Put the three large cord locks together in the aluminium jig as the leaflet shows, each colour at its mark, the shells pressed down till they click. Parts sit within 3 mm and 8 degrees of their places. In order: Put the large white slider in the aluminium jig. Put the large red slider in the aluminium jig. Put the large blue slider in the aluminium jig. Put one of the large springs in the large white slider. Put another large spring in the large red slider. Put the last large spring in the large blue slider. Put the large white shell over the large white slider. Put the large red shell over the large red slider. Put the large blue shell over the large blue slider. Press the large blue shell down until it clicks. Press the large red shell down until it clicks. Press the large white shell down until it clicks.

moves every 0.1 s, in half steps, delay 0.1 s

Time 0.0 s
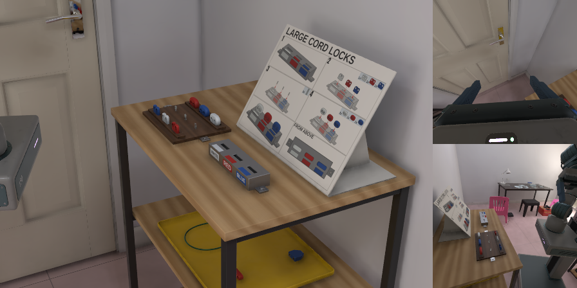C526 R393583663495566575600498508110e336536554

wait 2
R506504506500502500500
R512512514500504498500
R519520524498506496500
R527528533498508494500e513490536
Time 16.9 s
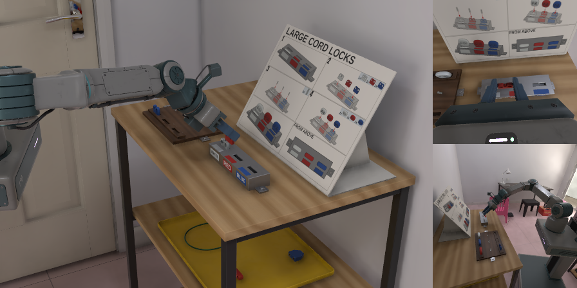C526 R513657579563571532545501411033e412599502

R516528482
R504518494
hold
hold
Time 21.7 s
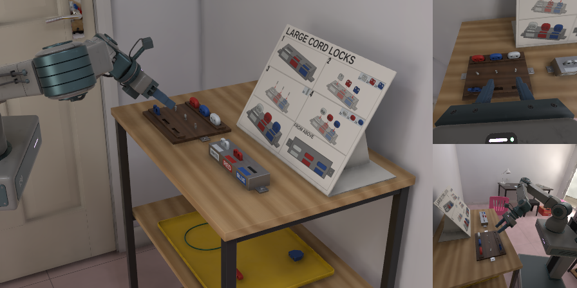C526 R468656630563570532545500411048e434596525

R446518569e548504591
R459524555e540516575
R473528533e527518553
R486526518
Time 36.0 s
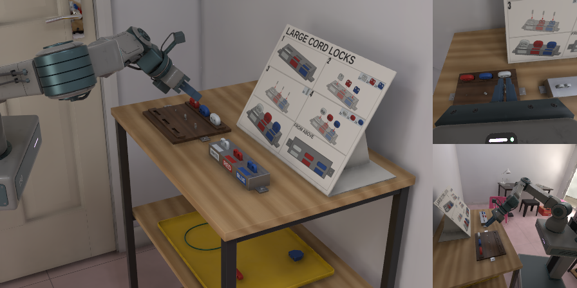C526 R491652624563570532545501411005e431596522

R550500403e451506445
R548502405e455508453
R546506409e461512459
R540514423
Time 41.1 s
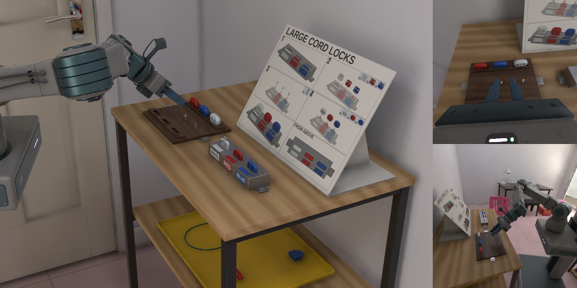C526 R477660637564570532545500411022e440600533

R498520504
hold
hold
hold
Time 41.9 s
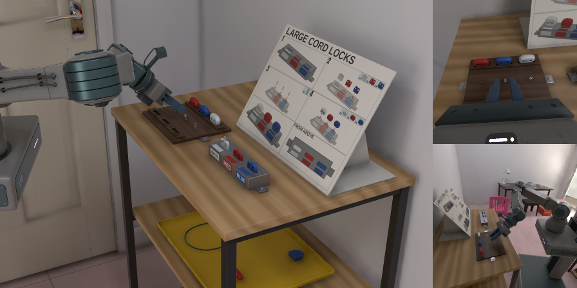C526 R478666640564570532545500411022e442604536

R520522510e508524506
R514516506e506520502
R506506504500500500500e504510504
R502502502
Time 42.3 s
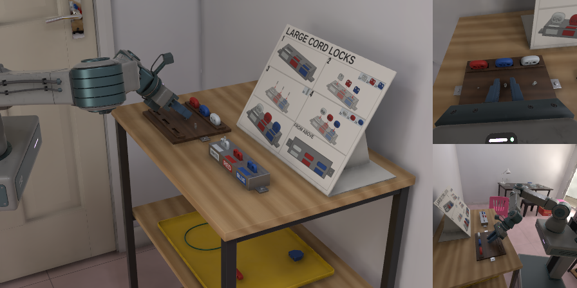C526 R481670642563570533546500411022e444608537

hold
R500500498500500500478
hold
hold
hold
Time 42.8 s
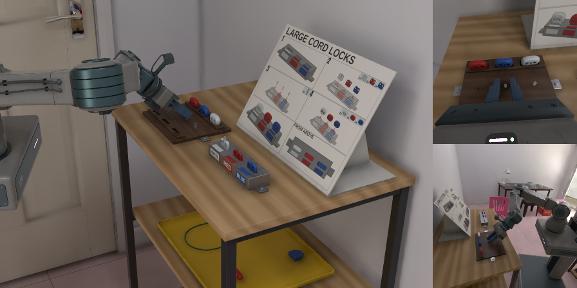C526 R482670642563570533546500411022e444608537

hold
hold
hold
hold
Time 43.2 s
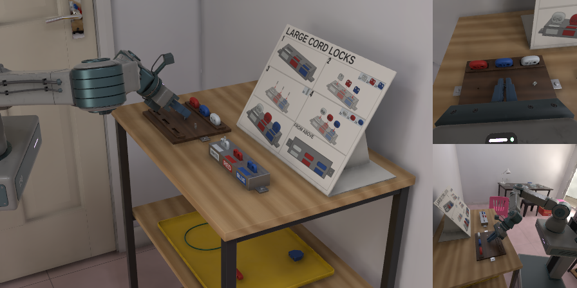C526 R482670642563570533546500411005e444608537

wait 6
R500484500
R500468500
R502448496
R508436486
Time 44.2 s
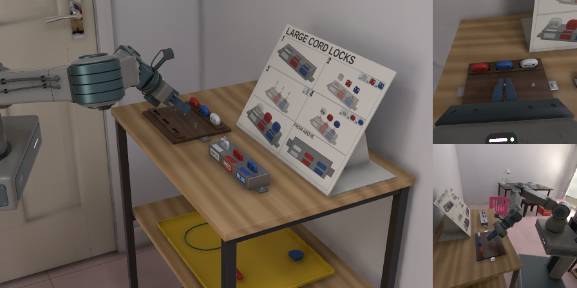C526 R482666642563570533546500411005e444606537

R519434462e467458461
R532440437e455468441
R542460417e448482429
R548482407e446494427
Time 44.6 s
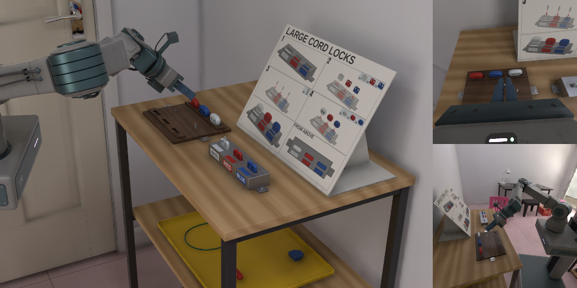C526 R487653632564570533546500411005e437597530

R550496403e446504429
R550500401498502500500e449506439
R548500403e451506445
R550500403e453506451
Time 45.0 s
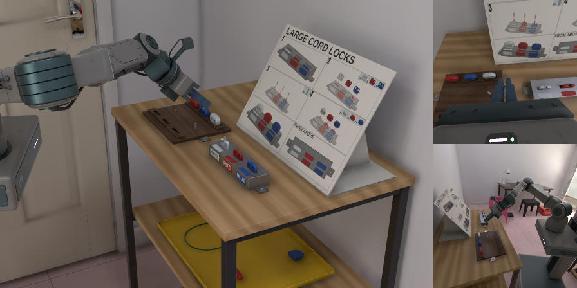C526 R497652612564570532545500411005e426597515

R550500403e455506457
R548502403e459506463
R548504407e465510467
R546506411e471512473
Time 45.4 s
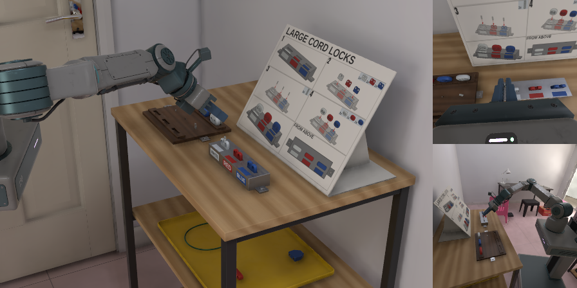C526 R507652592564570532545500411005e416598506

R540516423e480520480
R532522439e486520484
R519526462e496524490
R510526480
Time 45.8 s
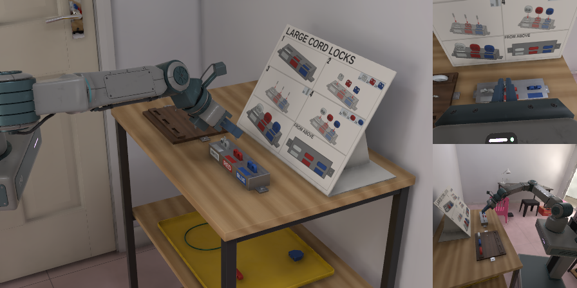C526 R515655576564570532545500411005e412602501

R502516494
R500506498
hold
R500500500500500502500
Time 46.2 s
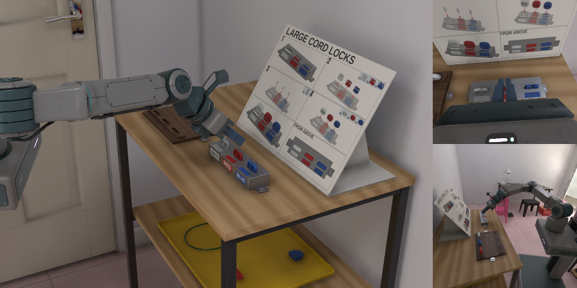C526 R516658575564570532545500411005e412604500

hold
hold
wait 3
R500504500
R500506498
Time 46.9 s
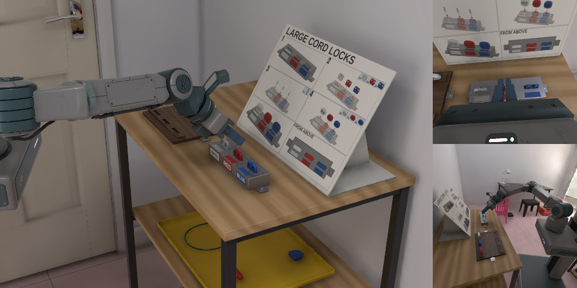C526 R516658575564570532545500411005e412604500

R502508500
R500508500
R500508500
R500508498
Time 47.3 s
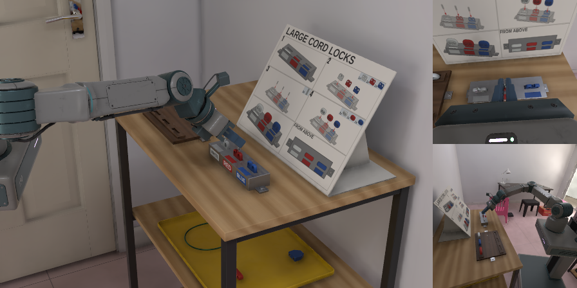C526 R516660575564570532545500411005e412605500

R500506500
R500506502
R500506500
R500506500
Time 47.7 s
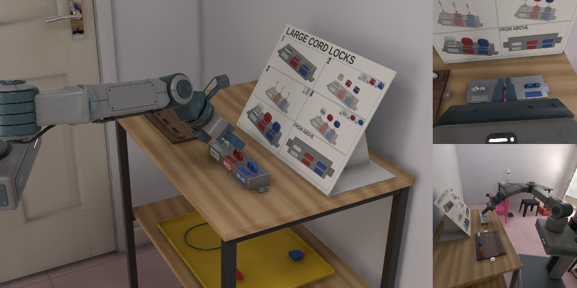C526 R516661575564570532545500411005e412606500

hold
hold
R500500500500500500517
hold
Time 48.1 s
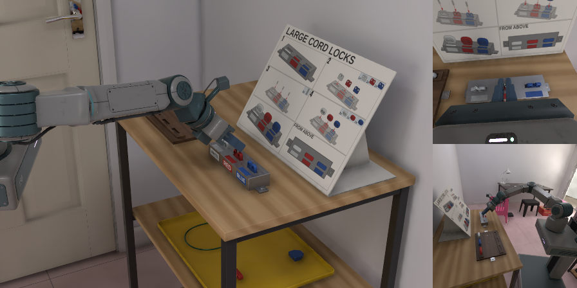C526 R516662575564570532545500411005e413606500

hold
hold
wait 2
R494484498
R486468500
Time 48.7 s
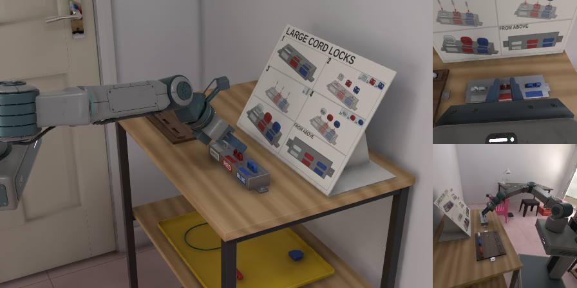C526 R516662575564570532545500411022e413606500

R472456515
R459458537e488472500
R450470563e500478506
R444486583e514482514
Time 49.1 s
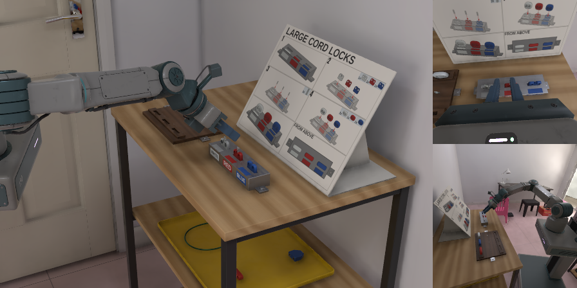C526 R511654578564570532545500411022e410600500

R444498595500500498500e527490523
R446504597e537498527
R446506597502498500500e545502535
R448506597502498500500e549500541
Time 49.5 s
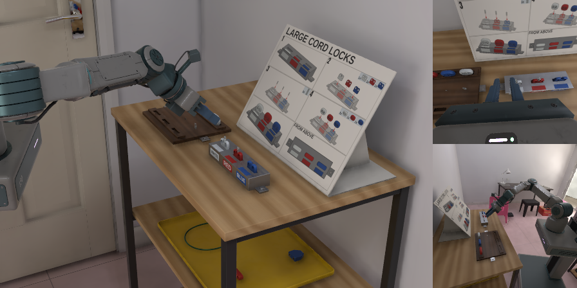C526 R499653597564570532545500411022e415598505

R448512593e555506549
R450520589e557512551
R458530573e553522547
R471538553
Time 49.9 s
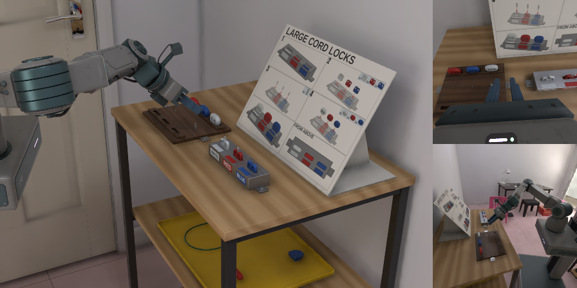C526 R488656616564569533546500411022e426600514

R483538530
R492534514
R496520504
hold
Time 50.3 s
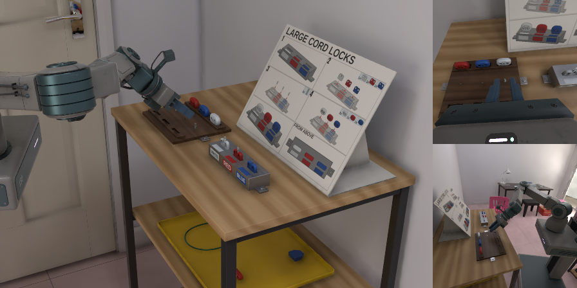C526 R484663624564570533546500411022e433605520

hold
hold
R508506504
R514514506
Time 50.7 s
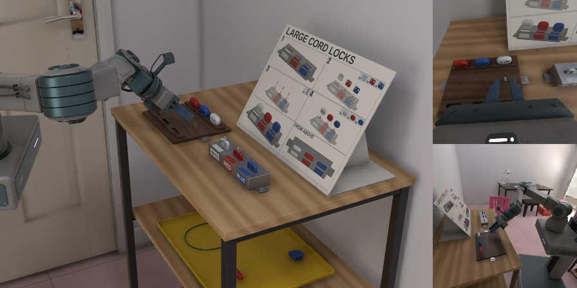C526 R484664624564570533546500411022e433605520

R520522510500500498500
R522524513
R520522512
R514516508
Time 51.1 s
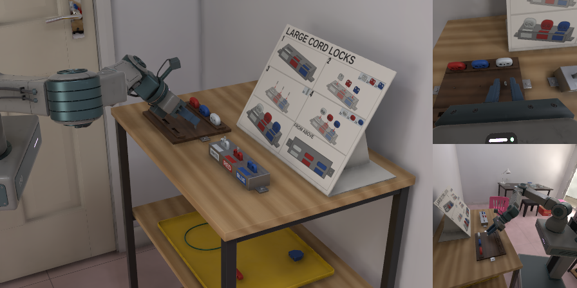C526 R488669627564569533546500411022e436609522

hold
hold
R500500500502500500478
hold
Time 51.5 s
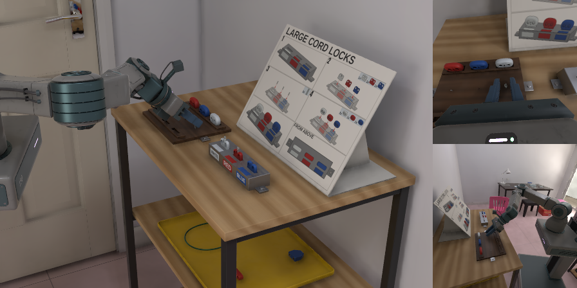C526 R489670627564569533546500411019e437610524

R500500500500500500500
hold
hold
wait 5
R500486500
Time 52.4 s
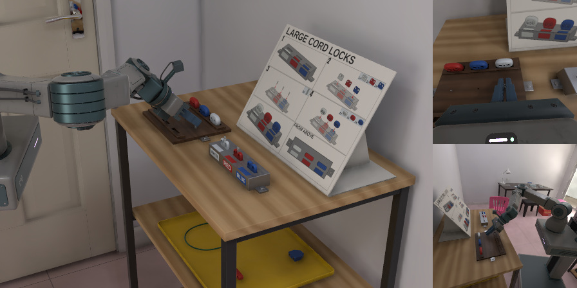C526 R489670627564569533546500411005e437610523

R500468500e494482498
R502446494e486466492
R506436484e478454487
R519434460e463448471
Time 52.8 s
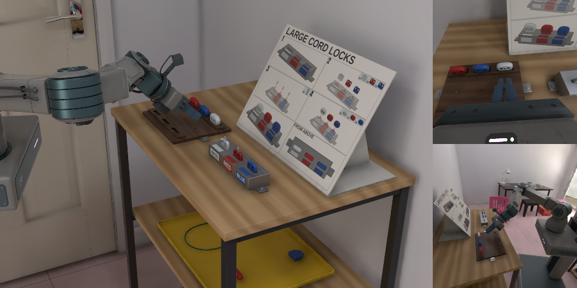C526 R489664627564569533546500411005e435606523

R532442439e451458457
R542460417e445476449
R548482407e447492449
R550494403e451502453
